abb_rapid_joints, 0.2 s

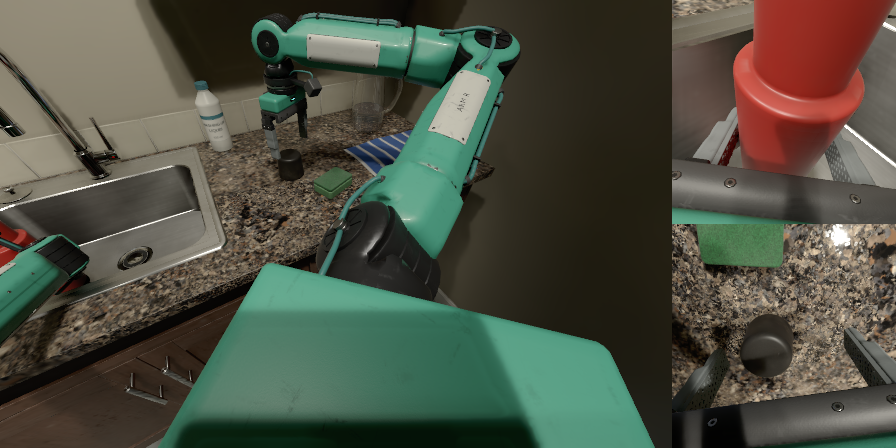R joints 47 115 -39 113 109 -94 -162, 336 -600 1032, 0 -1 -100, 21 98 -1, 109. L joints 87 -23 -122 35 -138 47 -87, 840 -211 865, 90 -6 -43, -7 -100 -1, 73. Torso joints 535. Head -74 46. Camera 72 -81 1328, 19 -67 -72, -96 -27 0
T_ROB_R: MoveAbsJ [47.2,114.7,-38.7,112.9,109.0,-93.5,-161.6], vmax, fine, tool0;
T_ROB_R: g_MoveTo 109.5;
T_ROB_L: MoveAbsJ [87.4,-23.1,-122.2,34.6,-137.7,46.8,-87.2], vmax, fine, tool0;
T_ROB_L: g_MoveTo 73.0;
Set_torso [535.1];
Set_head [-74.4,45.7];

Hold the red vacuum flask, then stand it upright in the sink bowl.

T_ROB_R: MoveAbsJ [46.9,114.2,-38.2,112.5,108.9,-93.9,-161.4], vmax, fine, tool0;
T_ROB_L: MoveAbsJ [86.6,-23.3,-122.2,33.7,-137.1,46.4,-87.9], vmax, fine, tool0;
T_ROB_L: g_MoveTo 63.0;
Set_torso [534.0];
